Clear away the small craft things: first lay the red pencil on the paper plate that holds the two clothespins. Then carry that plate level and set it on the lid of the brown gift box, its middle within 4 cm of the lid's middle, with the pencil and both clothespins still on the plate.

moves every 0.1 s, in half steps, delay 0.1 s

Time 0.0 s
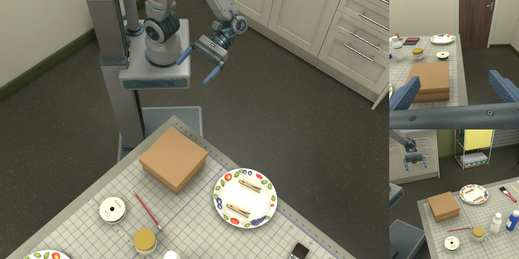C557 R500744463435526429426494566110e483668534

hold
R498502495503498499500
R495504488503494499494
R488510476508490497500
R479516462513484496494
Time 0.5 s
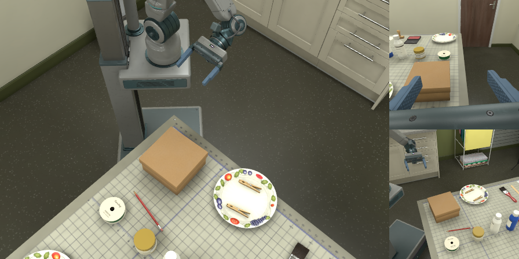C557 R499745461438529427423493563104e482667535

R472520448519478494500
R468524439521472493493
R464526435523470494500
R463528432524468492494
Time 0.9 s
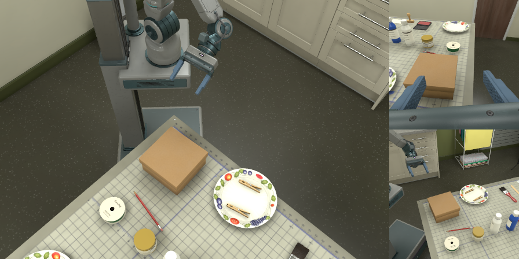C557 R492750449452542423413489548091e474667539

R464528433524468492500
R464528435524470492493
R464528435524470492500
R464528435524468492494
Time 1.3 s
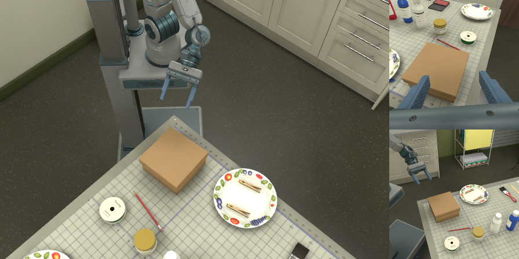C557 R485756435472558423404488526078e470667540

R464526433522468491500
R464526433521468493500
R472520448513476496500
R484508474505488498500
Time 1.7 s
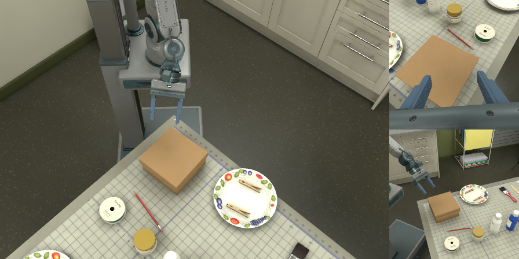C557 R478761423491569429401490504072e472667533

R497500496501496498500
R499496502
hold
hold
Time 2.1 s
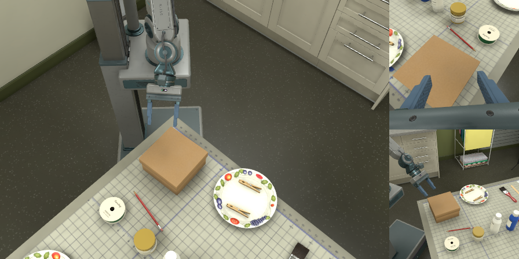C557 R477761422492570429400491502072e472667533

hold
Re492500498
R500498500499500502500
hold
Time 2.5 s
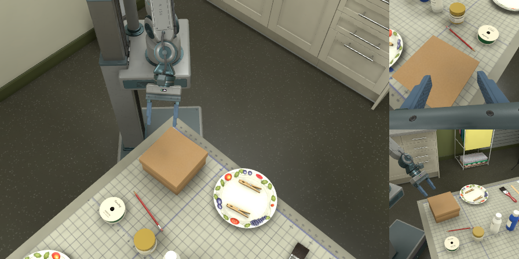C557 R477761422492570429400491502072e472667533

Re487500498
hold
Re486500497
hold
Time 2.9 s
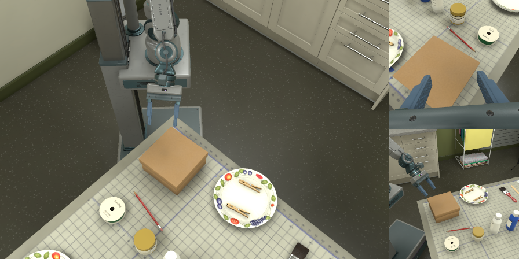C557 R477761422492570429400491502072e469667533

Re478502495
R500498500e469502495
Re457504492
Re447506489
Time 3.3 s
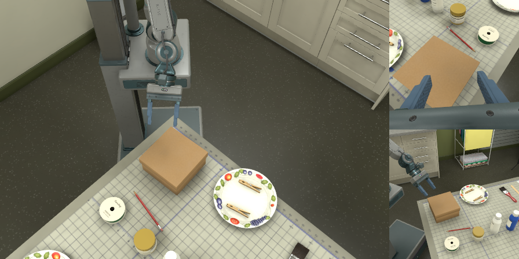C557 R477761422492570429400491502072e463667532

R497500496500498500492e430512483
R483508471502488496500e412522462
R467518441503474495492e391536441
R457528420503464495500
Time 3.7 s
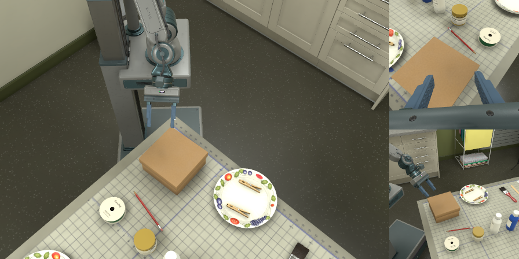C557 R474763417500571429400493493056e446672524

R456530419499464493500
R469520446498476495500e445534459
Re522494488
R503494499497498501500e564470506
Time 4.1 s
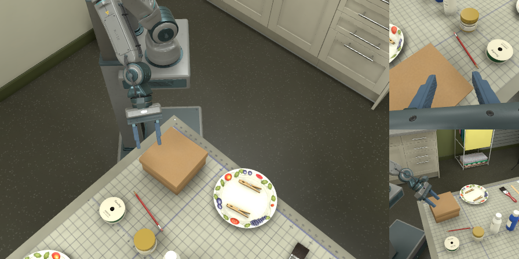C557 R467768405515570430403496476056e433679515

Re563472507
R496496500e551480506
Re537488503
Re526492502
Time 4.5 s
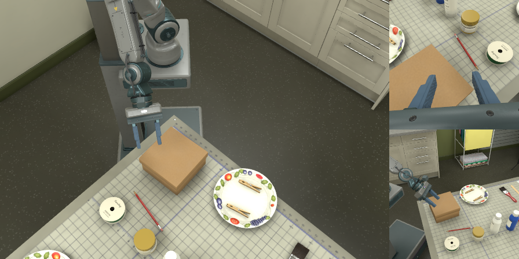C557 R468767406514570430403496476056e444674516

hold
R501500498500500500492e512496499
R489508481500492500500e457520483
R477516457499480497500e382558463
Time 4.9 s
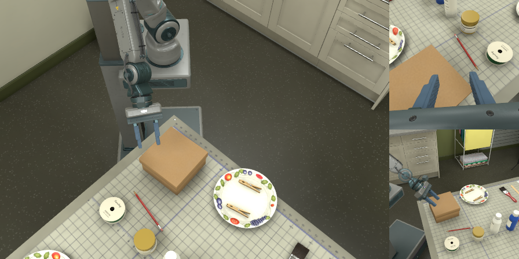C557 R468768404516570430404495474048e443675515

R472516459497482496500e378562466
R484506478e438534485
Re487508498
R504498502500500500500e502500501
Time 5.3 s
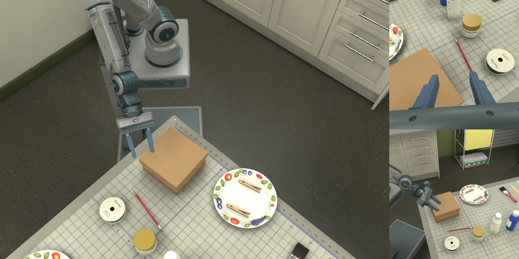C557 R464769399522568431406496466048e428683511

Re502498501
R498500499
hold
hold
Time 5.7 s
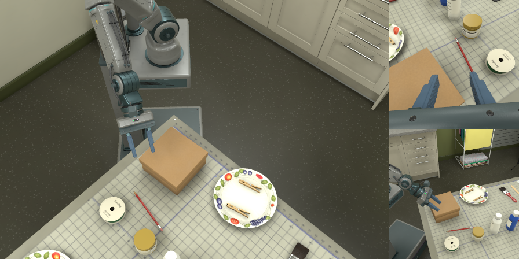C557 R464769399522569431406497467048e428683511

hold
R497496496498500499500
R496490487494500499500
R488482474490500497500
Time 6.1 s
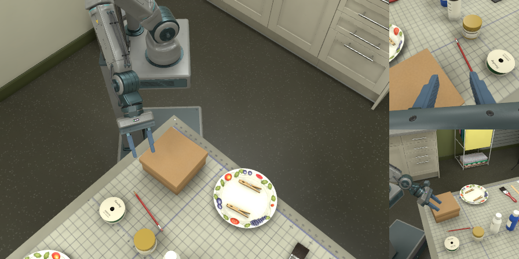C557 R463769398523567430406497467048e428683510

R486474461487502495500e500504491
R481472453483500494500e500506487
R484474447482496495500e504508479
R484480447482492495500e502510474
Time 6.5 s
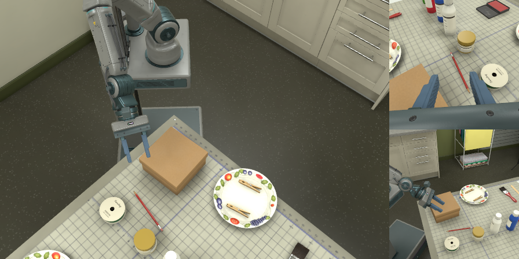C557 R460763389525558423406496466048e428684508

R486488453485488495500e502512470
R488496458489484495500
R490506466495480497500
R491520478502478501500e504518466
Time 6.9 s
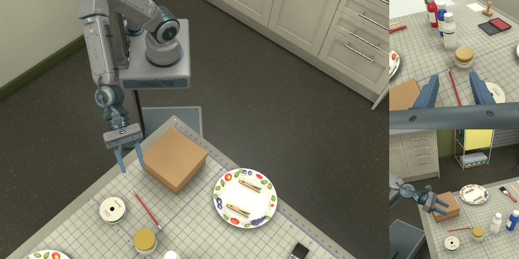C557 R458762381534551421409496459048e428686503

R492530489508478502500e503518468
R490536497512480504500e502518470
R487540503513484505500e505514473
R486540506515486505500e505512476
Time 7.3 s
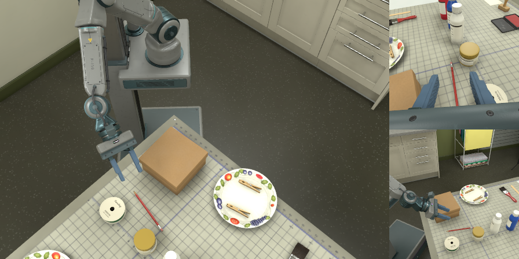C557 R455770379545557431417498444048e429691494

R487534509514490507500e505508480
R489524508511492505500e505506487
R495514506507496504500e504504493
R496506503
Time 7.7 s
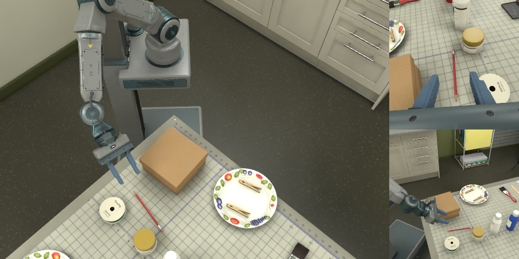C557 R453775380547564439420500439048e430692492

hold
hold
R505510494
R512522486500500500494e483520485
R522542473
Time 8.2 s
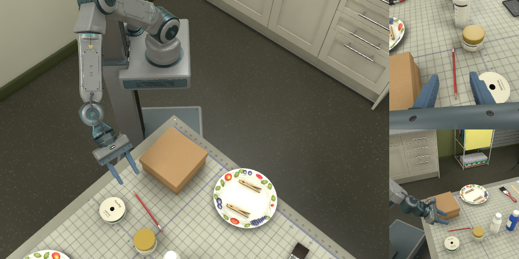C557 R454777380546565439420500439048e429694490

R528556463500500500495
R537570458
R539572455500502500496
R536572455
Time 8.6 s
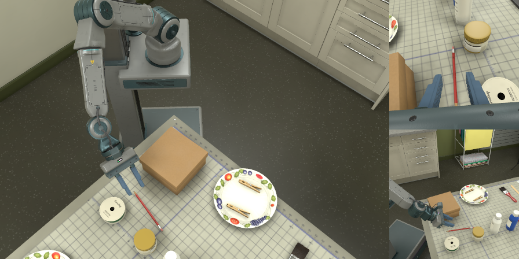C557 R460789372547565440421500439033e427704479

R534566459
R527556469
R517544479
R507528490
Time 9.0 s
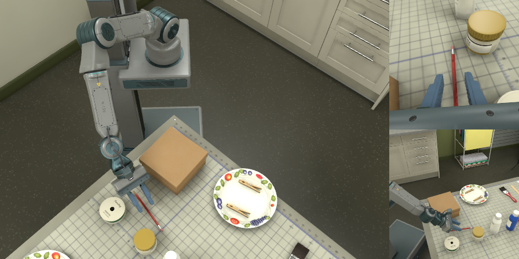C557 R466802364546565439420500440033e428714471

R503514495
R501506498
hold
hold
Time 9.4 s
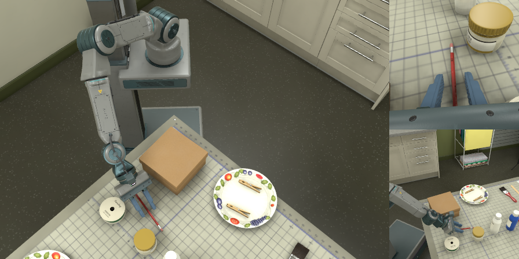C557 R466805363546565439420500440033e427716470

R500498500498500499467
hold
hold
hold
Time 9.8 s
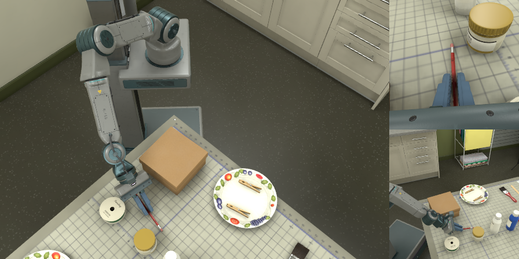C557 R466805363546564439420500440006e427716470

hold
hold
R502490501
R505476503
R510456503500498500500
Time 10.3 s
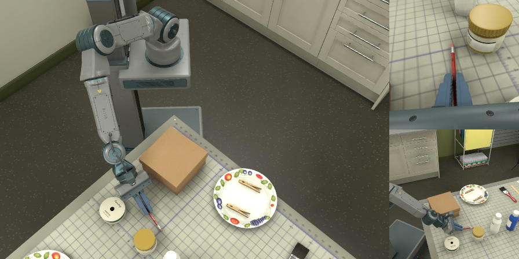C557 R467804363546564439420500440006e427716470

R513438505500496500500
R518420505502494501500
R528410507502494501500
R543416508499492502500
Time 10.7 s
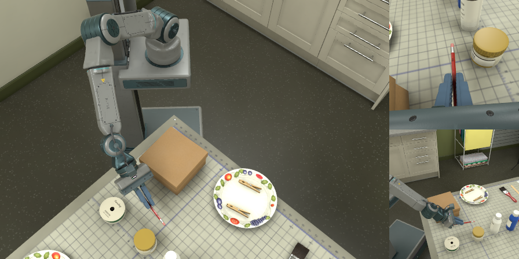C557 R470788364548565441422500437006e435704474

R558434514500490500500
R577458516500486500500
R593476520500484500500
R605490522500482500500
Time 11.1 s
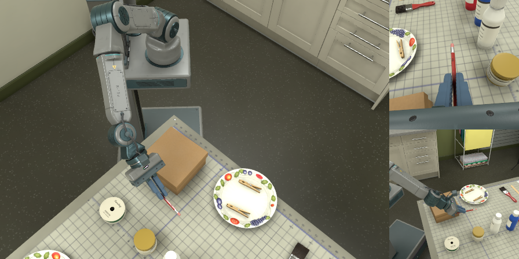C557 R483778366552565444427500432006e440699476

R609498524500482500500
R613500525500482500500
R613500525500482500500
R610502526500482500500
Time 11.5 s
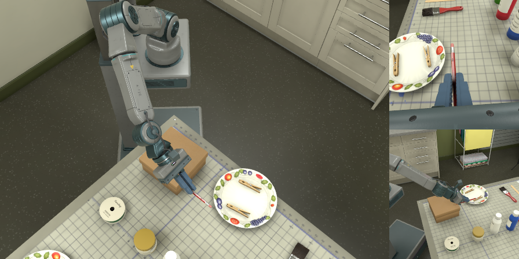C557 R505777371559565451436500423006e448698474

R610508526500482500500
R608514525500482500500
R605518524500482500500
R589520518500486500500
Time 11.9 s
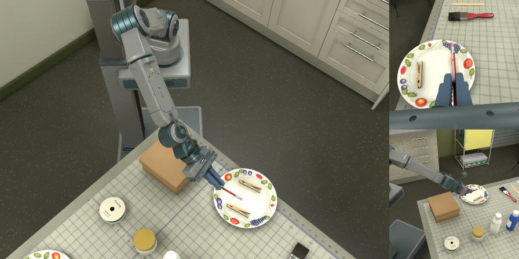C557 R528779376564565459447500415006e456699471

R572518516500490500500
R550514512500494500500
R532508507500496500500
R514506503
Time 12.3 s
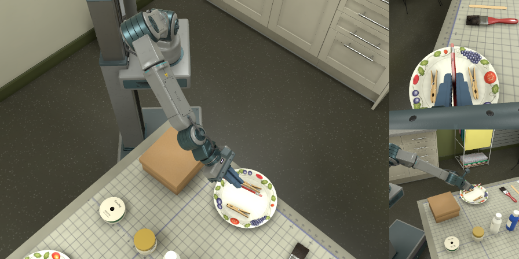C557 R542783378567565464453500412006e464702466

R504502502
R499500502
hold
R500502500
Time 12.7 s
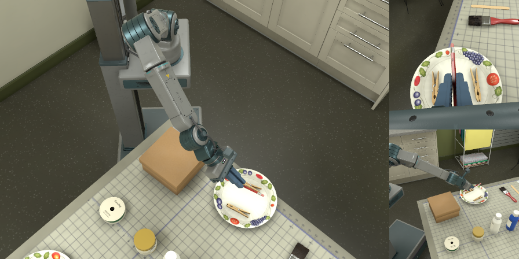C557 R542783378567565464453500412006e464703466

R503508499
R506520496
R514538494
R521554490499500497500
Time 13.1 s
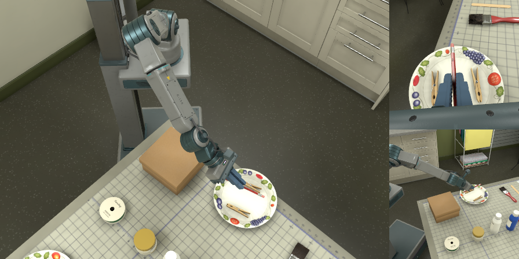C557 R544787378567565464453500412006e465705464

R523564489
R520562488
R515550492500502500500
R511538496
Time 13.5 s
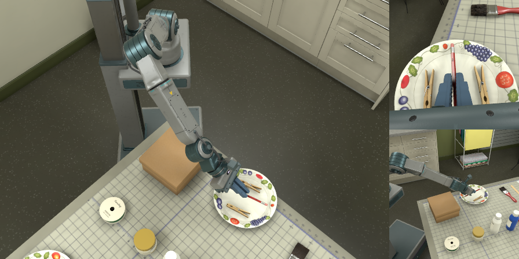C557 R548800376568564464453500412006e465715458

R505522498
R501512498500500500518
R500504500
hold
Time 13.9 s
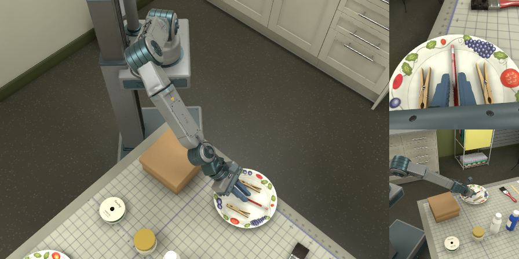C557 R549803375567564463452500412024e466717456

hold
hold
R500500500
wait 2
R499490502
R500476504497500501500
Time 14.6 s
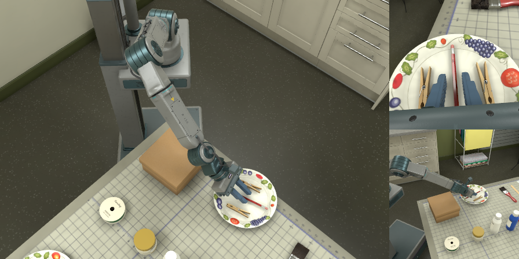C557 R549802375567564464452500412024e466717457

R501458507492502503500
R506446510489504504500
R514442512486506506500
R524444514481508511500
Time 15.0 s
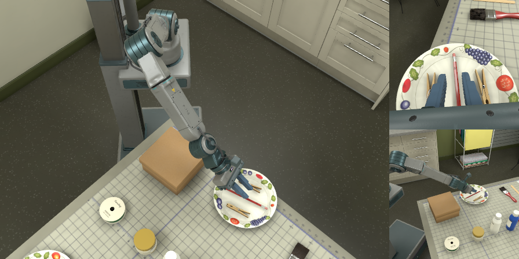C557 R550793377565563457450493414024e467709461

R530460515475512514500
R534476517470514519500
R531488518471516521500e554470527
R529492519472516524500e553478524
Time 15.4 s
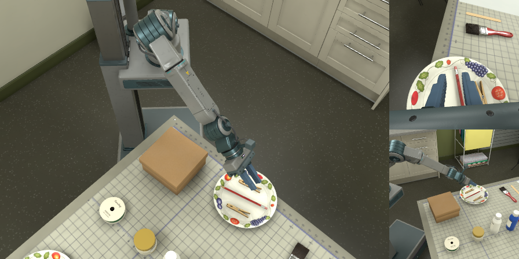C557 R556787380552561440445471422024e476700468

R520498522473518527500e549486518
R515502523475518528500e547494513
R512504526478518529500e541500507
R508506529482518531500e536510500
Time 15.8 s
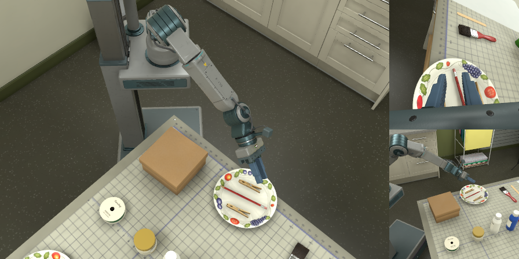C557 R560787385532558425445447436024e485699470

R506508532484518532500e533516492
R503510533486518533500e533524488
R502512537487518534500e535530484
R502514541489518535500e536536482
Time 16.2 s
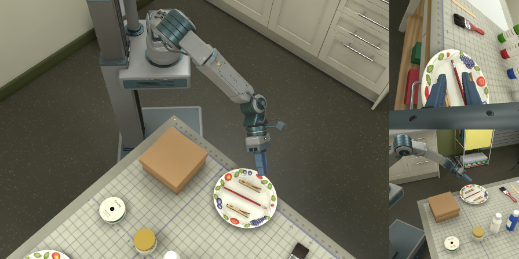C557 R561789392508555417453429448024e492703468

R500514545493518537500e537542480
R501516547494518538500e538546479
R500516549494516538500e539550480
R501516552497516537500e541554480
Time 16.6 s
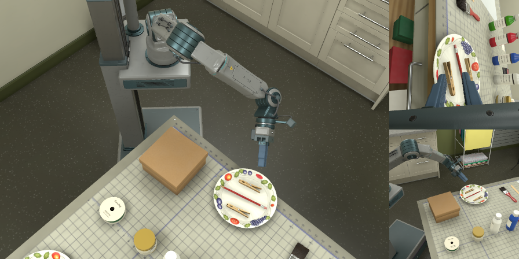C557 R561791400487552415466418455024e497709465

R499514547499514533500e539550486
R500510540500512527500e538536495
R499508529500508518500
R500504518499506511500
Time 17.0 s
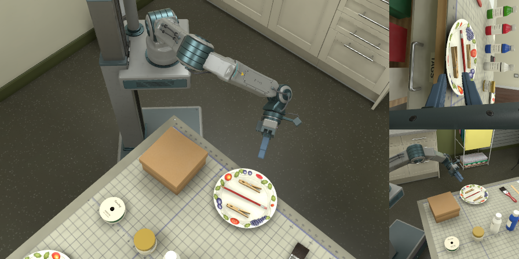C557 R561794410469546417481411458024e506719462

hold
R499500502499502502500
R500500500
hold
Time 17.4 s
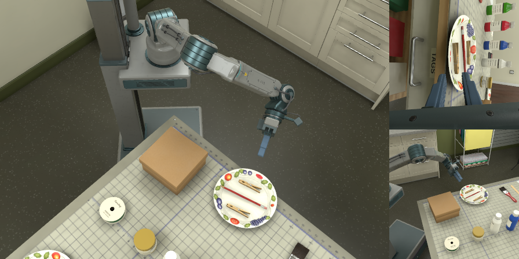C557 R561795411466545418483411458024e508720463

hold
R498506495
R496514487
R488528474
R484536465
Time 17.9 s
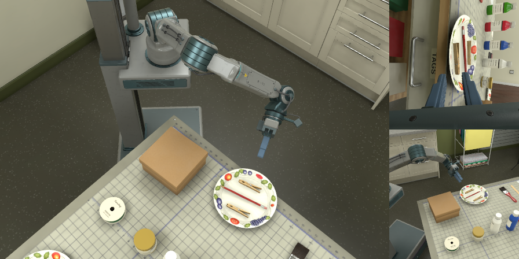C557 R561796409466545417483411458024e508722462

R484534461
R484524461
R486514466
R488508470
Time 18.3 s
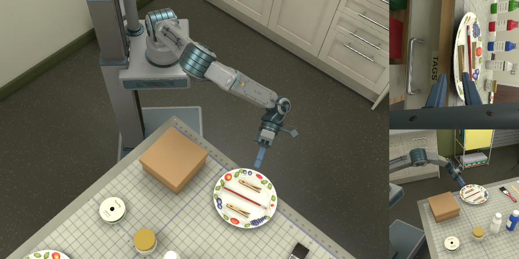C557 R558802402466545418483411458024e507725459

R493504479
R494502486
hold
hold
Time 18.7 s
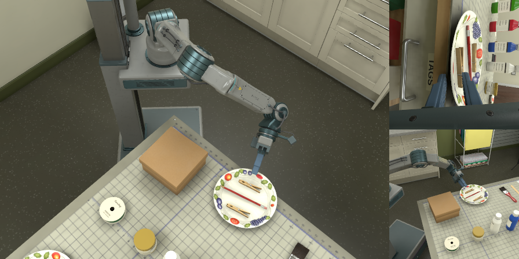C557 R556804397466545418482411458024e505727458

hold
R500500500502498501476
hold
R500498500500500500500
